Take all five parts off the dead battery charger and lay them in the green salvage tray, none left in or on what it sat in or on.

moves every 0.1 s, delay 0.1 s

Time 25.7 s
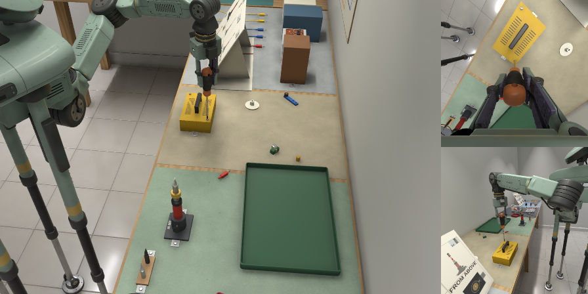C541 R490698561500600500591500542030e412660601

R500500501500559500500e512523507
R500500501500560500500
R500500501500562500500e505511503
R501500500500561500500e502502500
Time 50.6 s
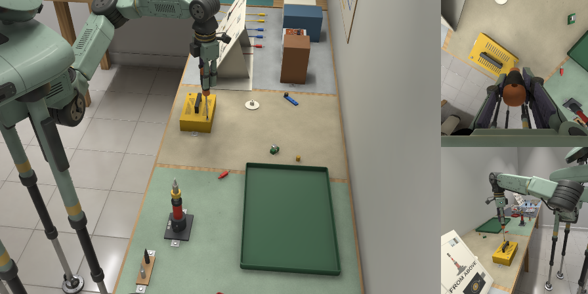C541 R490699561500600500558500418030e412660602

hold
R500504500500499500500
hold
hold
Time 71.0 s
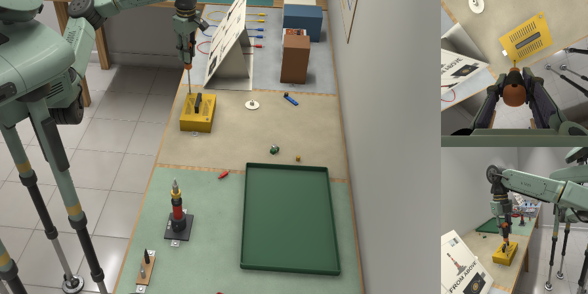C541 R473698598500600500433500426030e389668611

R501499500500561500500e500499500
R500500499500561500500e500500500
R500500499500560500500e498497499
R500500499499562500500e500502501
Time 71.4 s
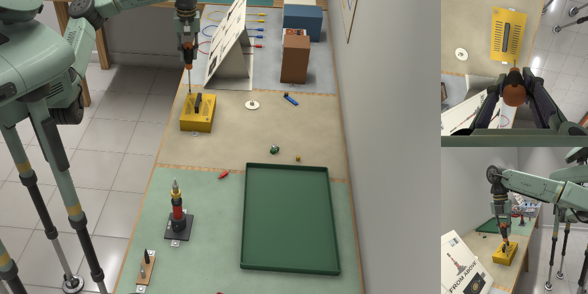C541 R473698598500600500401500515030e389668610

R499500500499558500500e499499500
R500504500500537500500
R500506500500510500500
R500506500500478500500e495493497
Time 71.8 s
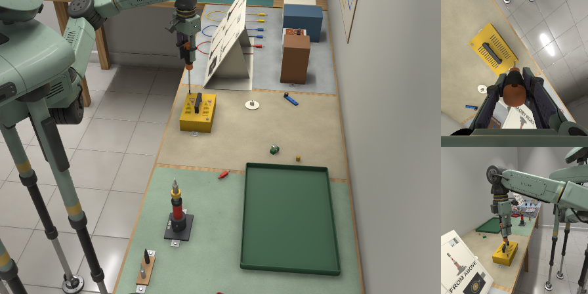C541 R473699598500600500431500573030e389668611

R500505500500453500500e493487495
R500505500500440500500e494488495
R500504500500438501500
R500504501499438501500e496489495
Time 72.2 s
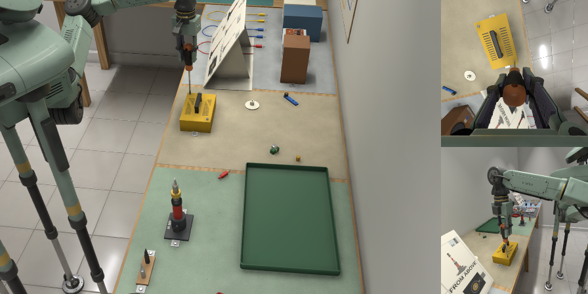C541 R473700598500600500404500526030e387664609

R500504501499439500500e497495498
R500504500500437500500e499502501
R500504500500438500500e499500500
R500504500500439500500e500502501
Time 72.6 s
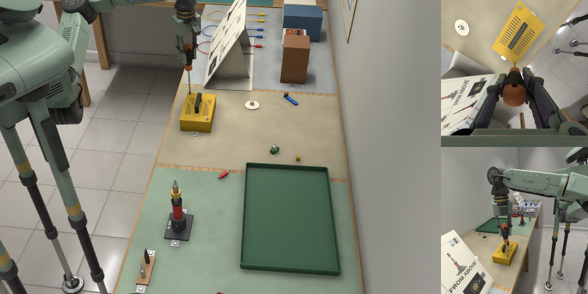C541 R473700598500600501426500432030e386660607

R500504500499438500500e499501501
R500504500500437500500e499502501
R500504500500437500500e499503501
R500504500500438500500e499500500
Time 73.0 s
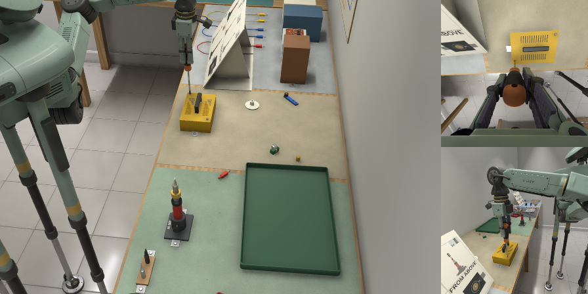C541 R473700598500600500506500400030e386660607

R500504500500438500500e499502501
R500504500500438500500e498500500
R501504500500438500500e499502501
R501504500500437500500e500502501
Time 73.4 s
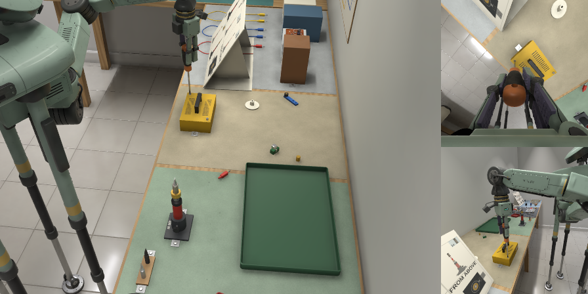C541 R473700598500600500581500441030e386660607

R501504500500438500500e499501501
R500504500500437500500e498498499
R500504500501439500500e499502501
R501504500501438500500e499499499
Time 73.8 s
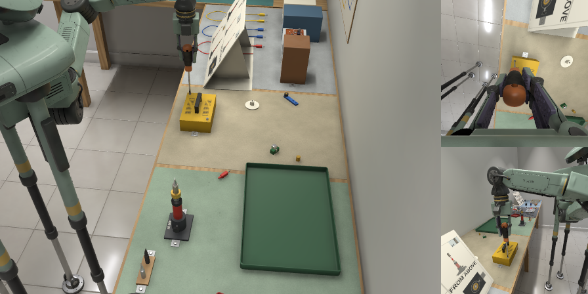C541 R473700598500600499597500526030e386660607

R501504500500441501500e497490495
R501504500500462500500
R500504500
hold
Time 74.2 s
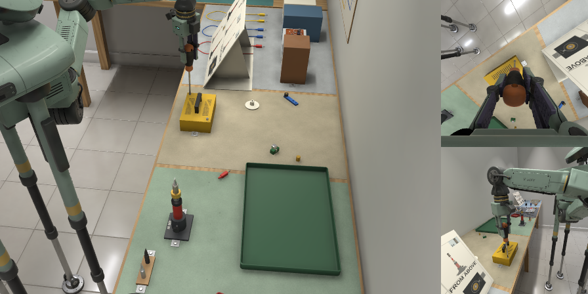C541 R473700598500600500560500580030e385656605

hold
R500500501
R500496501500503500500
R500495500500524500500
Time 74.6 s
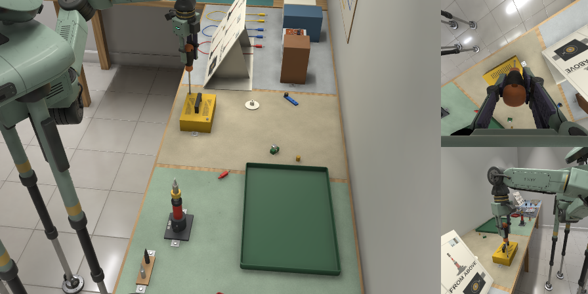C541 R473699598500600499561501579030e385657605

R500496500501547500500
R500499500501558500500
R500500500500560500500
R500500500500562500500e509524510
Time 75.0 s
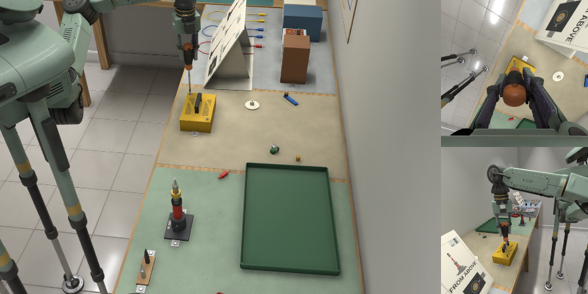C541 R473698598500600500599500514030e387664609

R500500501500560500500e506515506
R501501500500561500500e504506502
R500500500500561500500e501500500
R500500500500561500500e501502501
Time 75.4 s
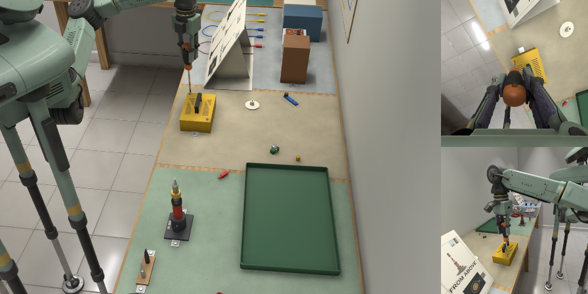C541 R473698598500600500574500433030e389668611

R500500501500562500500e499497499
R500500500500561500500e501501500
R500499500500561500500e500498499
R501500500500561500500e502502501
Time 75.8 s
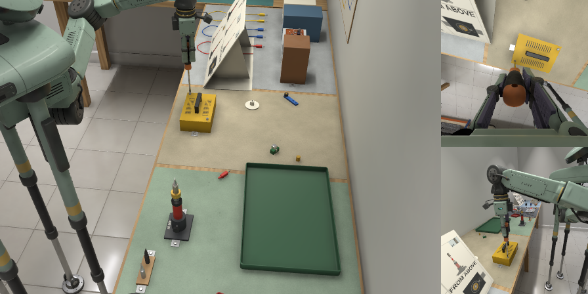C541 R473698598500600500493500400030e389668611

R501500500500561500500e500499500
R500500500499562500500e500501500
R500499500500561500500e499498499
R500500500500562500500e501503501
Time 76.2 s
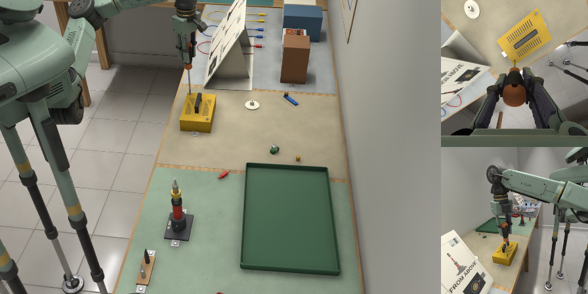C541 R473698598500600500418500442030e389668611

R500500499500561500500e500497499
R500500499500561500500e501501500
R500499500500562500500e500500500
R500500500500561500500e501503501
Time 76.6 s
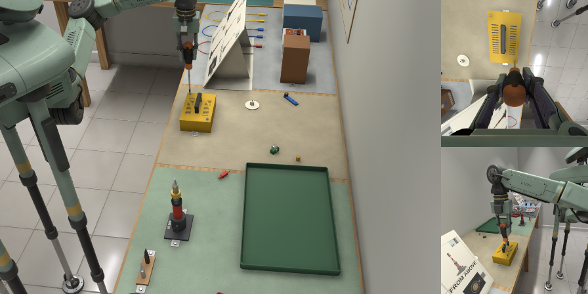C541 R473698598500600500404500527030e390668611

R500500500500558500500e499497499
R500504499500537500500
R500506500500510500500
R500506500500478500500e495493498
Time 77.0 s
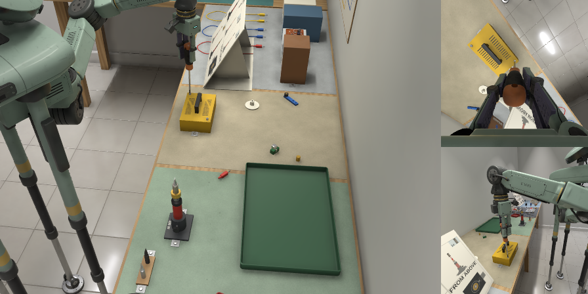C541 R473699598500600500431500572030e389668611

R500505500500453500500
R500505500500441500500e494487495
R500505501499438501500
R500505501499438501500
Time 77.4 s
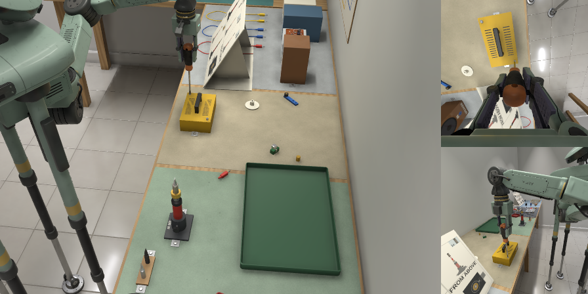C541 R473700598500600500400500505030e387662608

R500505501499437500500e497494497
R500505500500438500500e499502501
R500505500500438501500e500502501
R500505500500437500500e500503501
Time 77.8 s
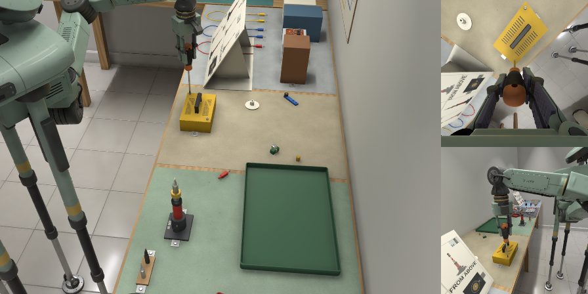C541 R473700598500600500433500426030e386660607

R500505500500437500500e498501500
R500505501499438500500e499503502
R500505501499438500500e499501501
R500505500500439500500e499502501
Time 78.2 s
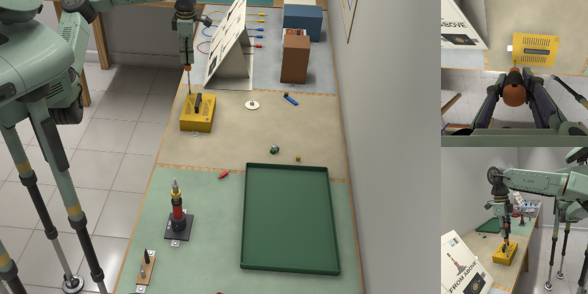C541 R473700599500600500517500401030e386660607

R500505500500438500500e499503501
R500505500500437500500e499500500
R501505500500437500500e500502501
R501505500500439500500e500505503
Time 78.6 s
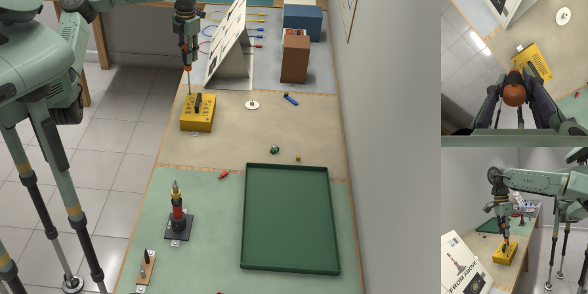C541 R473700598500600500587500451030e386660607

R501505500500438500500e500503502
R500505500500437500500e498499500
R500505500501437500500e500503501
R501505500500438500500e499499499
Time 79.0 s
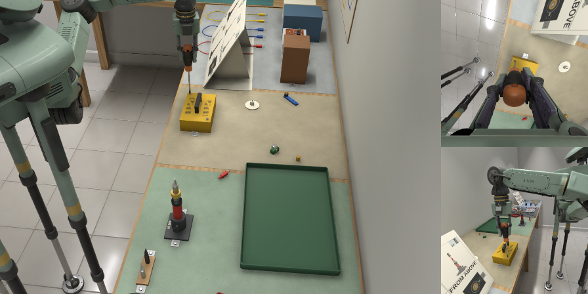C541 R473699598500600500593500536030e386660607

R501505500500441501500e497490495
R501505500500463500500
R500505500501485500500
hold
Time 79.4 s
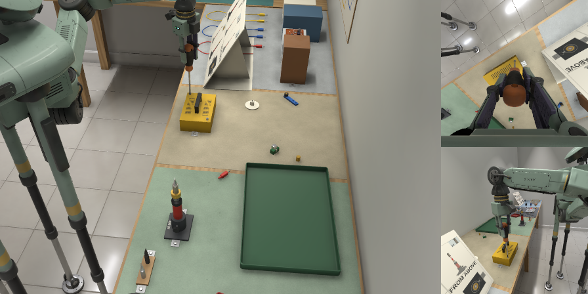C541 R473699598500600500560500580030e385657606

hold
R500500501
R500496501500504500500
R500495501500524500500
R500496500500547500500
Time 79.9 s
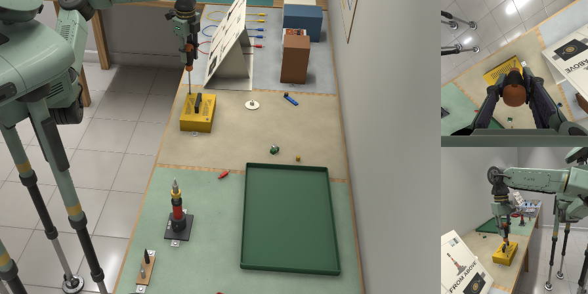C541 R473699598500600500565500576030e385657606

R500499500500558500500
R500500500500561500500e509524511
R500500501500561500500
R500500501500560500500e506513505
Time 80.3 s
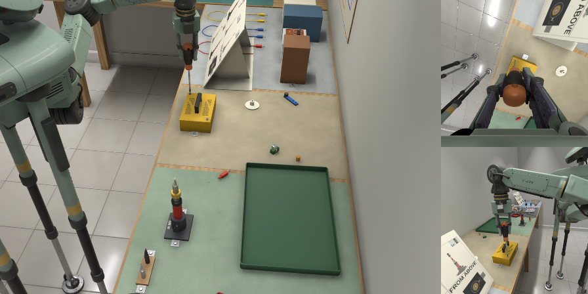C541 R473698598500600500600500503030e389667610

R500500500500561500500e503504501
R500500500500562500500e499498499
R501500500500562500500e501501500
R500500500500560500500e499499500
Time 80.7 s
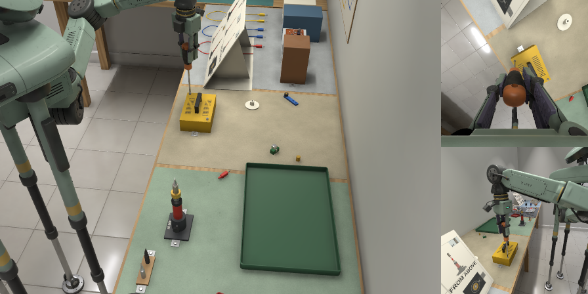C541 R473698598500600500566500425030e389668610

R500500500500562500500e501503501
R500500500500561500500e499500500
R501500500499561500500e500501500
R501499500499561500500e499497499
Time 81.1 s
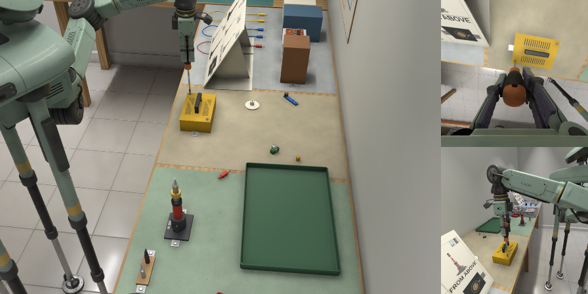C541 R473698598500600500482500402030e389668611

R500500500500561500500e500500500
R500500500500561499500e499499500
R500500500500561500500e501503501
R500500500500560500500e501500500
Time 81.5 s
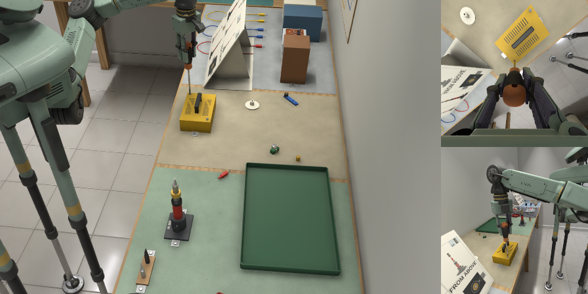C541 R473698598500600500418500443030e389668611

R500500499500561500500e501503501
R500499499500562500500e500498499
R500500499500561500500e499497499
R500500500500558500500e499497499
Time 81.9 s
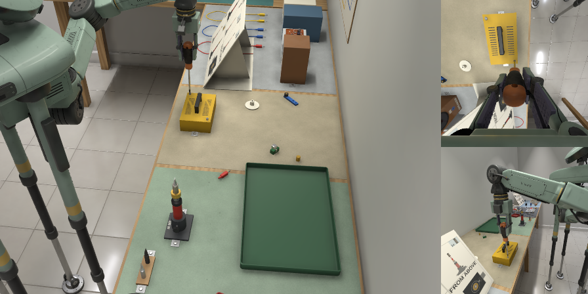C541 R473698598500600500404500527030e390668611

R500504500500536500500
R500507500500511500500
R500506500500479500500
R500505500500454500500
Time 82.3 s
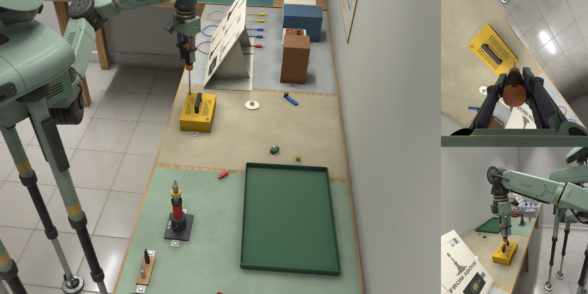C541 R473699598500600500429500570030e389667611

R500505501499442500500
R500504501499441501500e495487494
R501504500499441501500
R500505500500440501500e498494497
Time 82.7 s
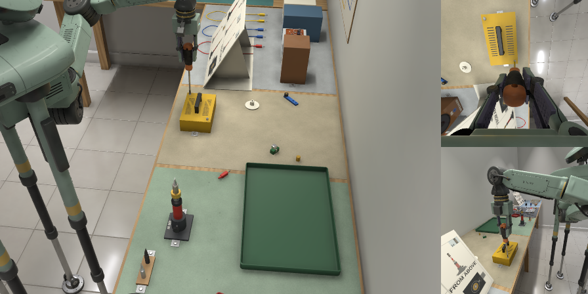C541 R473699598500600500400500509030e387662608

R500505500500440500500e498498500
R500504501499441500500e499503502
R500505500499442500500e498500500
R500505500500441500500e499501500
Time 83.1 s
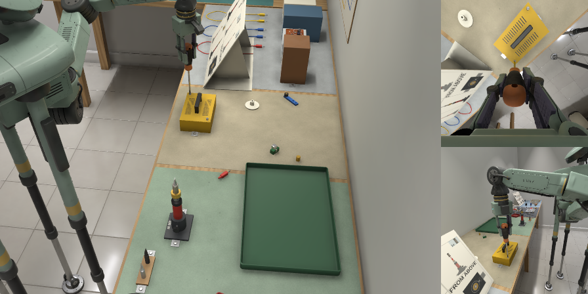C541 R473699599500600500436500423030e386660607

R500505500500441500500e499502501
R500505500500441500500e499502501
R500505500500441500500e500504502
R500505500500441500500e499502501
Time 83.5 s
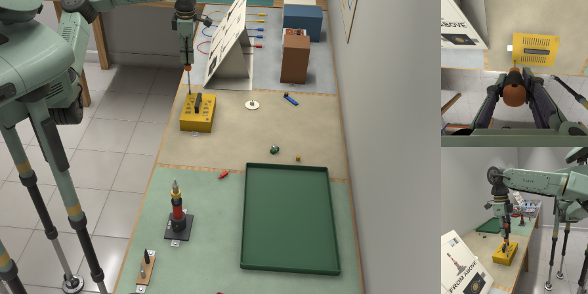C541 R473699598500600500516500401030e386660607

R500505500500441500500e500504502
R500504500500444500500e498499500
R501504500500464500500
R501504500500485500500
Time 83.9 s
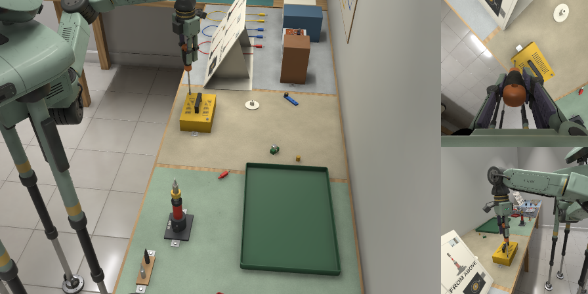C541 R473699598500600500581500442030e386659607

hold
hold
R501489499
R505475496500502500500
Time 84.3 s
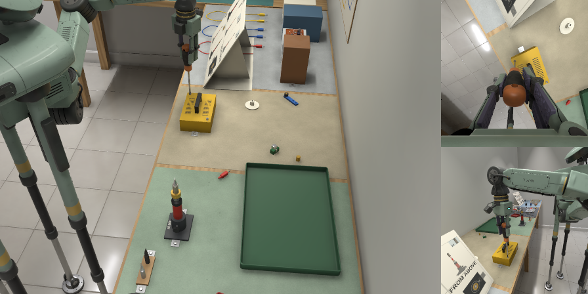C541 R473699598500600500584500446030e386658606

R517468482500514500500
R530474468500528500500
R541484458500536500500
R545491453500539500500
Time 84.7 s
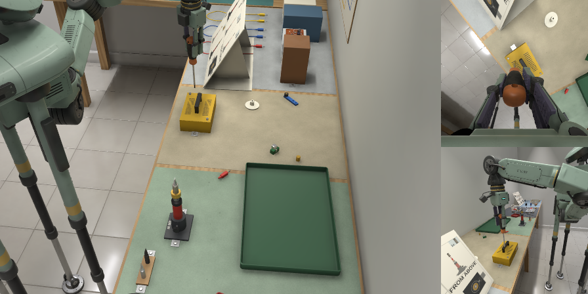C541 R482688589500600500566500425030e401655602

R546499451500541499500
R546506451500543499500
R544516454500542499500
R540524458500539499500
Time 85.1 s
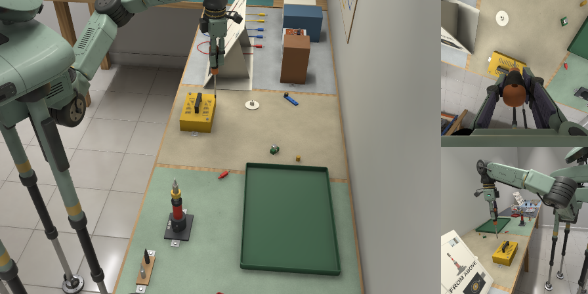C541 R502688569499600500512500401030e424659595

R528534471500526499500
R515540485499512499500
R506538495
R501530500
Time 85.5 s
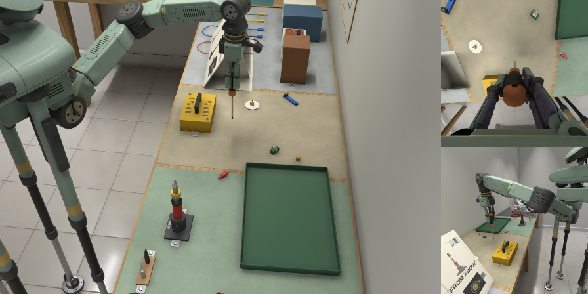C541 R512703558500600500479500402030e433667593

R499522500500500500500
R500516500
R505513499
R510510498
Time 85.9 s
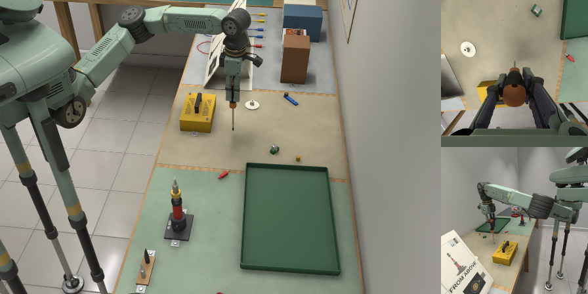C541 R513712558500600500479500402030e433671595

R517507496
R524507494
R531511493
R534516493
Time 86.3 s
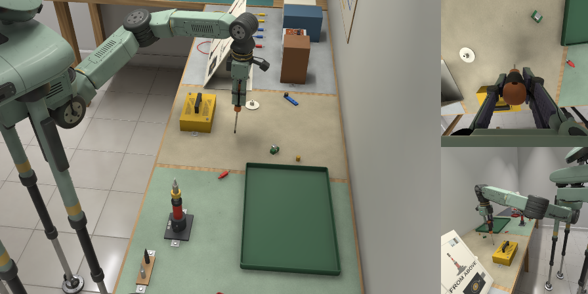C541 R520713557499600500479500402031e441672589

R536522492
R535527492
R533533492
R533531493
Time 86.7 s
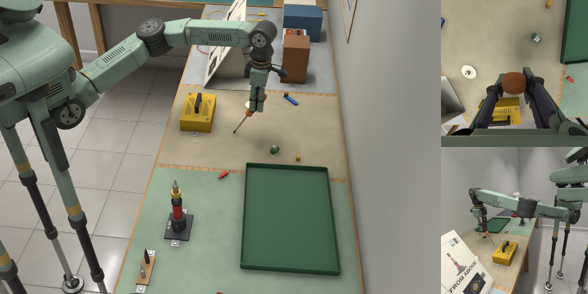C541 R535721553499600500479500402031e452677578

R529531494
R526534495
R520535496
R515533497
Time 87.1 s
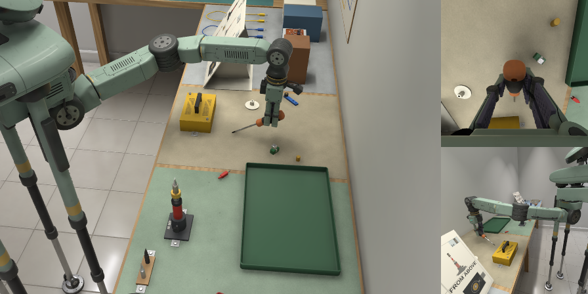C541 R547735551498600500479499402031e460685569

R510529498
R507525499
R505520499
R503513499
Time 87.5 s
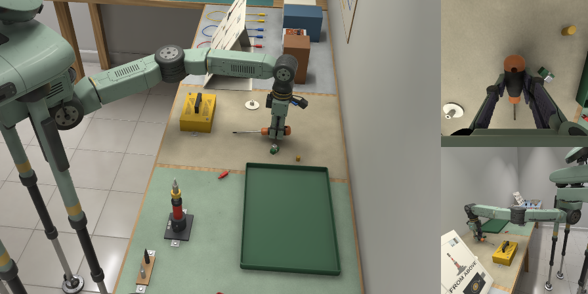C541 R550746550498600500479500402031e463690566

R502506499
R501503500
hold
hold
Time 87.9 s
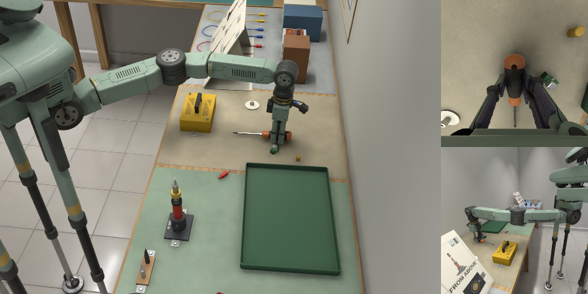C541 R551748550499600500479500402030e463691566

R500501500500500499515
hold
hold
hold
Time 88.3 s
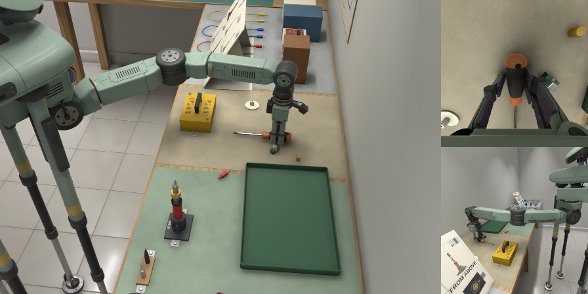C541 R551749550499600500479500402045e462691567

R501499500
hold
hold
hold
R500485500
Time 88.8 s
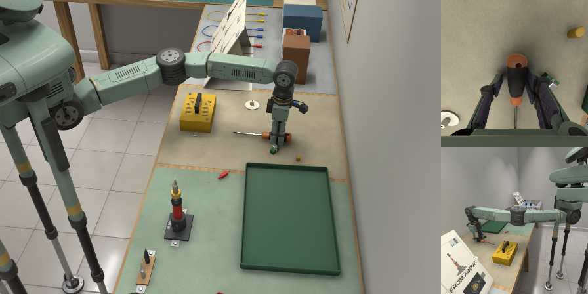C541 R551749550500600500479500402045e462691567

R499468501
R492456505
R483455510
R470457520
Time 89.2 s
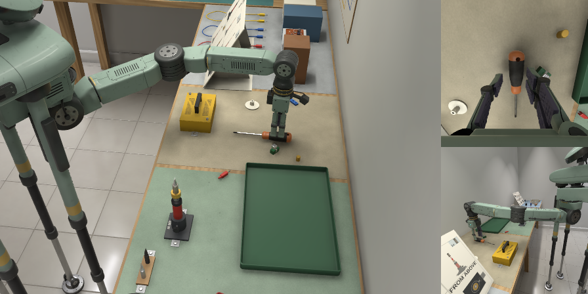C541 R549735551500600500479500402045e460683569

R458461527
R449472532
R444483535
R442493537e448497549
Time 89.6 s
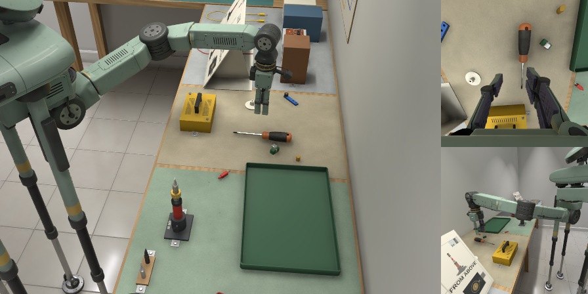C541 R531721563501600501479501402045e442675589

R443498537499500501500
R443501537
R441501537
R441502536
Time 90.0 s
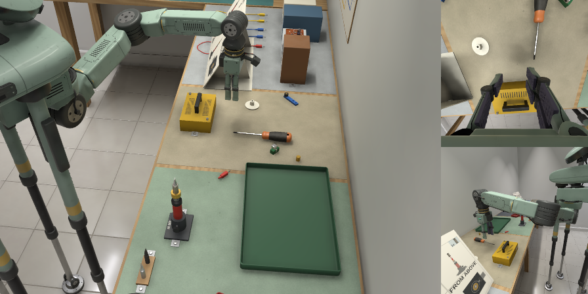C541 R506720578501600500479501402045e418675606

R441504537
R447509534
R452512530
R464512522
